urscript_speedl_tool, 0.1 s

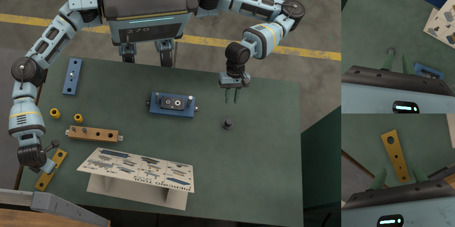R -422 1418 282, 1 100 2, 85 0 -52, 66. L 318 1283 531, 4 82 -57, -100 0 -7, 25. Base. Camera 2349, 5 94 34, 100 -5 0

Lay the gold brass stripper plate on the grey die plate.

speedl(in_tool([0.000, 0.001, 0.031, -0.04, -0.04, -0.29]), a=5) # right
rq_move(102) # right
speedl(in_tool([0.000, 0.000, 0.000, 0.00, 0.00, 0.00]), a=5) # left
rq_move(198) # left
set_base([0.000, 0.000, 0.00])
